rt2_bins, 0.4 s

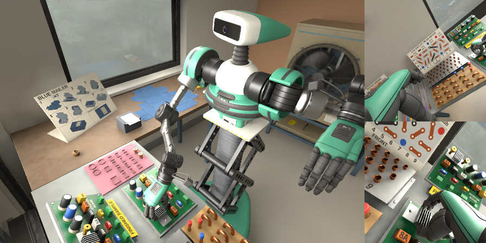R 529 63 42, -4 6 -100, 100 1 -3, 36, tips 16 20 125, 24 71 126, 6 71 125, -10 42 57, -22 42 52. L 296 420 394, 0 -1 -100, -100 0 0, 96, tips 15 12 123, 21 -106 124, 4 -106 125, -13 -107 122, -28 -104 102. Base. Camera 775 449 783, -56 -60 -57, -73 69 0

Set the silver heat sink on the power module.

0 128 128 127 128 128 128 198 128 128 128 128 128 128 128 128 128 128 128 128 128 128 128 128 128 128 128 128 128 0 128 128 128 128 128 128 128 128 128 128 128 128 128 128 128 128 128 128
